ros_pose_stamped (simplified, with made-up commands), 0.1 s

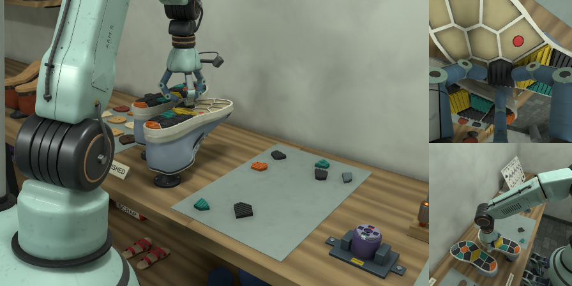R 392 209 175, -1 0 -100, -100 -6 1, 37, tips 0 -29 133, 22 13 132, -22 13 132. Base. Camera -301 -620 542, 63 66 -41, 72 -70 0
pose: {position: {x: 0.3919, y: 0.2092, z: 0.1754}, orientation: {x: 0.729, y: -0.684, z: -0.002, w: 0.002}}
gripper: {position: 0.0368}
thumb: {thumb_x: 0.0000, thumb_y: -0.0286, thumb_z: 0.1327}
index: {index_x: 0.0217, index_y: 0.0127, index_z: 0.1324}
middle: {middle_x: -0.0222, middle_y: 0.0127, middle_z: 0.1323}
base: {forward: 0.0000, left: 0.0000, turn_left: 0.000}

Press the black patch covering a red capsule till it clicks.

pose: {position: {x: 0.3919, y: 0.2092, z: 0.1775}, orientation: {x: 0.730, y: -0.684, z: -0.002, w: 0.002}}
gripper: {position: 0.0289}
thumb: {thumb_x: 0.0000, thumb_y: -0.0237, thumb_z: 0.1327}
index: {index_x: 0.0177, index_y: 0.0107, index_z: 0.1324}
middle: {middle_x: -0.0182, middle_y: 0.0107, middle_z: 0.1323}
base: {forward: 0.0002, left: 0.0001, turn_left: 0.000}
